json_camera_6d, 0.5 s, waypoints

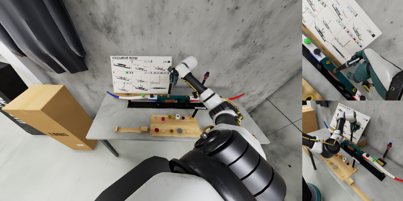R 171 -143 777, 0 68 73, -24 -71 66, 30, tips 15 25 124, 24 72 126, 6 68 125, -10 40 66, -21 39 59. Base. Head -34 47. Camera 756, 0 -68 -73
{"arm": {"position": [0.171, -0.143, 0.777], "rotation": [-0.970, 0.178, -0.167, -0.244, -0.712, 0.658], "gripper": 0.030, "thumb": [0.015, 0.025, 0.124], "index": [0.024, 0.072, 0.126], "middle": [0.006, 0.068, 0.125], "ring": [-0.010, 0.040, 0.066], "little": [-0.021, 0.039, 0.059]}, "base": [0.000, 0.000, 0.000], "head": [-0.601, 0.820]}

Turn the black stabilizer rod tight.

{"arm": {"position": [0.162, -0.155, 0.787], "rotation": [-0.969, 0.180, -0.168, -0.246, -0.712, 0.657], "gripper": 0.027, "thumb": [0.016, 0.025, 0.124], "index": [0.023, 0.065, 0.124], "middle": [0.006, 0.069, 0.126], "ring": [-0.010, 0.041, 0.066], "little": [-0.021, 0.039, 0.059]}, "base": [0.000, 0.000, 0.000], "head": [-0.601, 0.820]}
